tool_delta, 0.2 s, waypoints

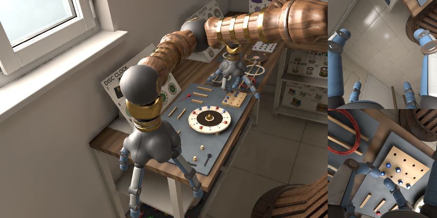R 258 828 1243, 0 100 0, -71 0 -71, 18, tips 0 -19 163, 146 0 157, 0 19 163, -144 0 159. L -79 576 489, 0 100 0, 48 0 88, 195, tips 0 110 179, 110 0 179, 0 -110 179, -110 0 179. Camera 867, -7 59 80, 99 11 0

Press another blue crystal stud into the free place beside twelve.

R500500509500500500501t500500500i500500501m500500500r498500498 L500499500500500500500
